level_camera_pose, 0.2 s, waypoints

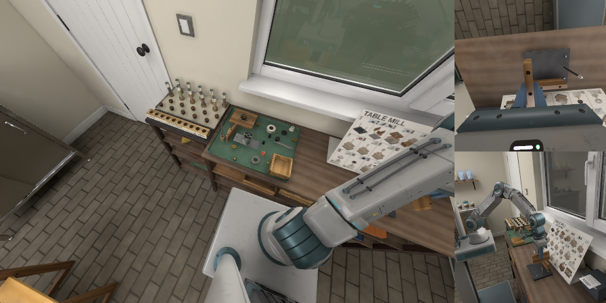R 769 599 150, 0 100 0, -92 0 40, 13. Base. Camera 754, 0 87 50, 100 0 0
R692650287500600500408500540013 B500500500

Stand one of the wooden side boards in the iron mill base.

R692654287500600500408500540000
